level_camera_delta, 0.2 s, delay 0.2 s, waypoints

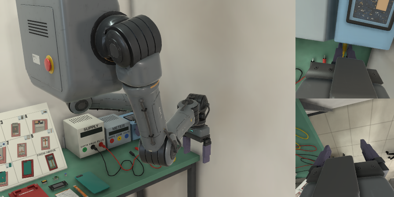R 164 650 1271, 0 100 0, 60 0 -80, 94. L -64 713 1654, -22 93 30, 81 0 59, 17. Base. Camera 764, -1 31 95, 100 4 0

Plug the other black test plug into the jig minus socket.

R500500499 L504477478500500500510 B500500500
